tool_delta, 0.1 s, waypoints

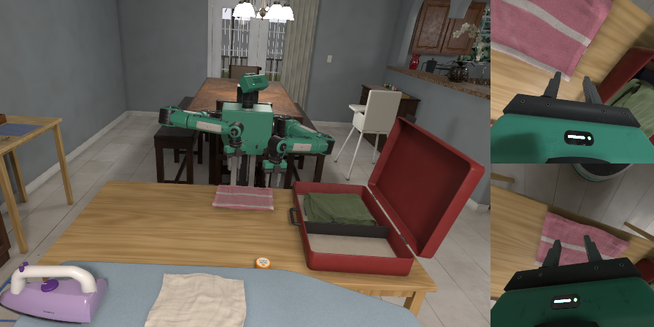R -18 702 1526, -1 100 -1, 87 1 49, 46. L 175 713 1376, -3 100 -1, 97 3 26, 45. Base. Camera 1633, 2 41 91, 100 -6 0

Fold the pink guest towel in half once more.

R469532501501501529500 L452489520502500526500 B500500500
